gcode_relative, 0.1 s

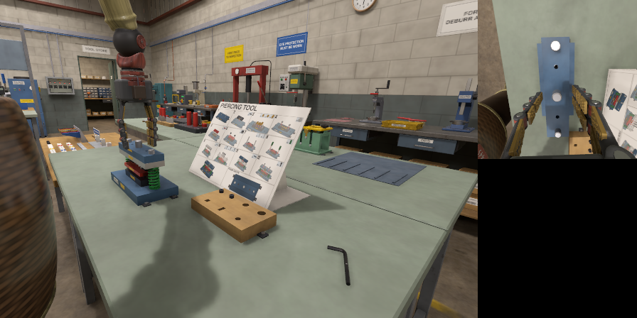R 496 134 1030, 1 0 -100, 97 -25 1, 66. Base. Camera 58 -518 1178, 81 53 -26, 55 -83 2

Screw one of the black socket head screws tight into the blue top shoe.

G91 G1 X3.2 Y-15.5 Z8.0 A-0.1 B0.0 C6.8 S27.6
